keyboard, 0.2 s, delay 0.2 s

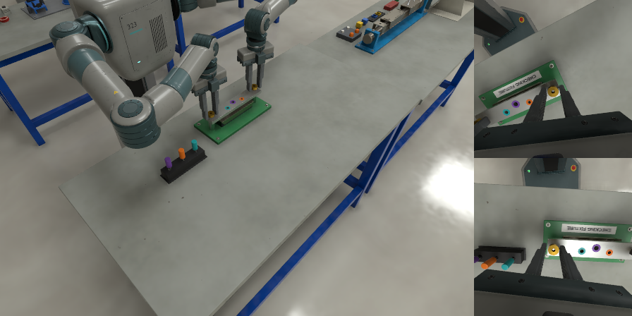R -100 750 872, 0 100 0, 77 0 64, 34. L 64 750 1035, 0 100 0, 88 0 47, 34. Base. Camera 843, 0 75 66, 100 0 0

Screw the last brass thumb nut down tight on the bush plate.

R> q24 L> q24
